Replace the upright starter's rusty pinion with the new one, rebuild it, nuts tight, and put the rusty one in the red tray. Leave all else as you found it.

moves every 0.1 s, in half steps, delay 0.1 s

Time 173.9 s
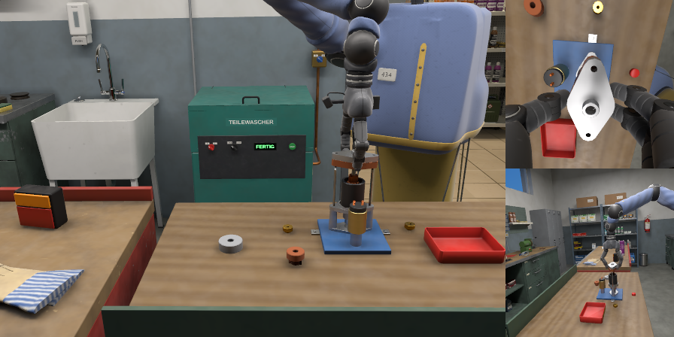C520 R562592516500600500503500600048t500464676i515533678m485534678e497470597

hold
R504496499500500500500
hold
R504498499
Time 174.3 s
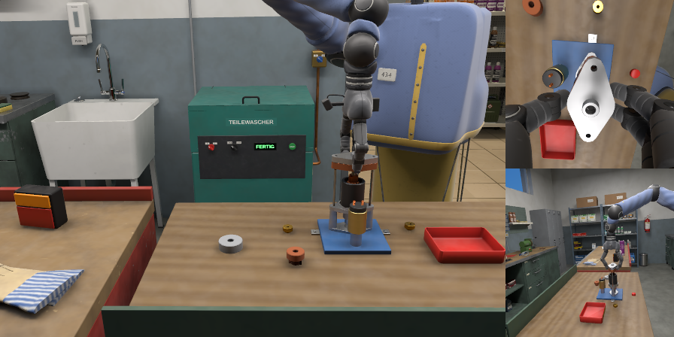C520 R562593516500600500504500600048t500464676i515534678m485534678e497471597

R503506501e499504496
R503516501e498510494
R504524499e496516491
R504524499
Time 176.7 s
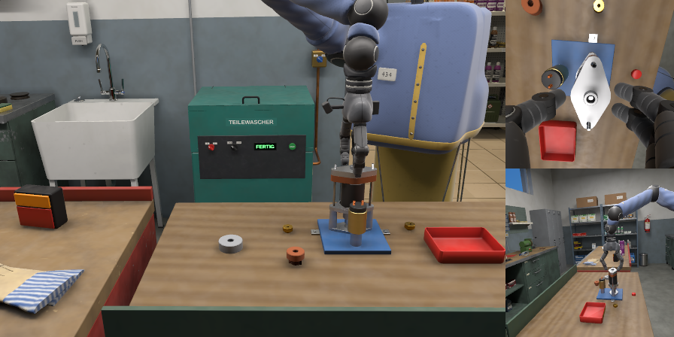C520 R561595516500600500504500600063t500456676i515542678m485542678e496472596

hold
hold
hold
R504480502t500504501i500496500m500496500
R501458502500498500500t500512501i500488500m500488500e507476514
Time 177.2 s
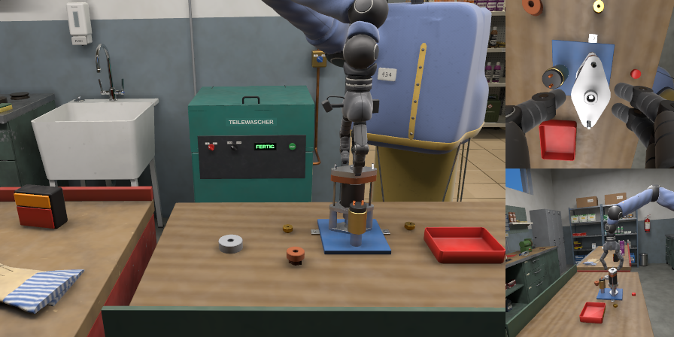C520 R561594516500600500504500600063t500456676i515542678m485542678e496471596

R489444502500488500500i500488500m500488500
R475442505500474500500t500511500i500488500m500488500
R447454507500468500500t500504499i500497499m500497499
R422472509501466502500t500504500i500497500m500497500
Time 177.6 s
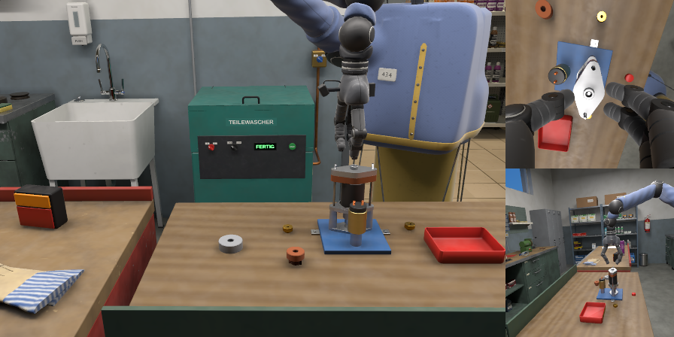C520 R557583517500600500491500600038t500469677i515529678m485529678e497465602

R407496509501466502500t500503500
R406516510500466500500t500503499i500497500m500498500e468506538
R411534512500466500500t500501500i500499500m500499500
R419548512498468501500t500499500m500499500
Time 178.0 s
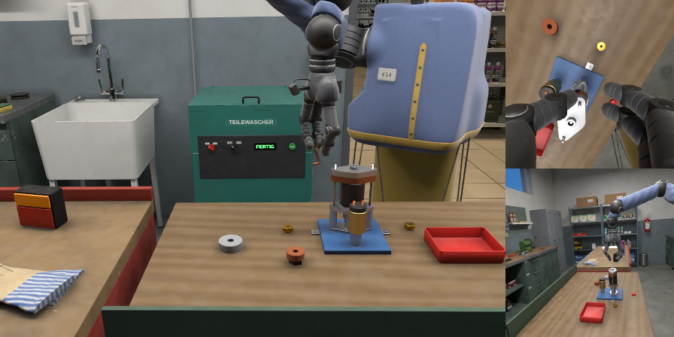C520 R538584518501600500467500594032t500472676i515527678m485528678e491463611

R431566508499468503500
R441578506499466503500
R462588504498466501500e478544488
R476594504500466500500e482544481
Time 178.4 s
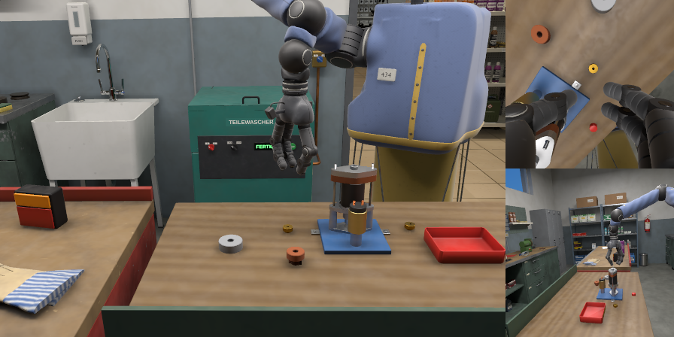C520 R524597520500600500448500585033t500471676i515527678m485527678e484470614

R489596502498468501500e487548473
R498596501498468501500e478568474
R504586502498466501500e471580479
R504574502498466501500e479568480
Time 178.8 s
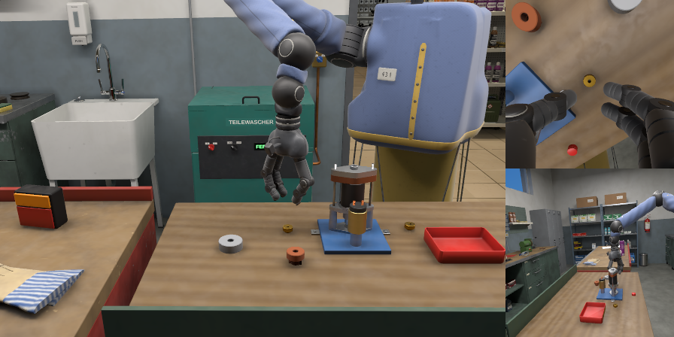C520 R521620520500600501427500568033t500471676i515527678m485527678e481480609

R503556501498466501500
R503538501498470501500
R506516501500480500500
R504504502
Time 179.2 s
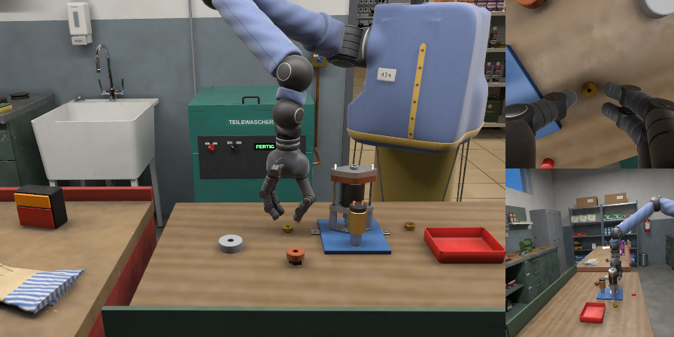C520 R521630520500600500414500551033t500471676i515527678m485527678e479489606

hold
hold
R505514497
R507530496
